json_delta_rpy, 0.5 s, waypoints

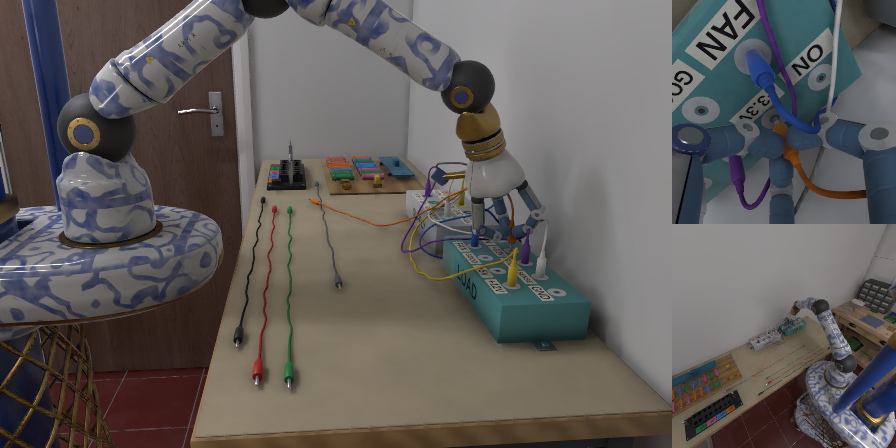R 704 -80 934, 39 11 -91, 86 30 41, 6, tips 0 -8 130, 12 4 133, -12 4 133. Base. Camera 361 -862 1215, 8 95 -31, 100 -8 0

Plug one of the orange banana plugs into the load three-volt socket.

{"arm": {"position": {"x": -0.7, "y": -0.9, "z": -0.5}, "rotation": {"roll": 0.5, "pitch": 0.0, "yaw": 17.2}, "grip": 0.00, "thumb": {"thumb_x": 0.0, "thumb_y": 1.2, "thumb_z": -0.6}, "index": {"index_x": -9.3, "index_y": -2.7, "index_z": -6.4}, "middle": {"middle_x": 9.3, "middle_y": -3.3, "middle_z": -6.0}}}
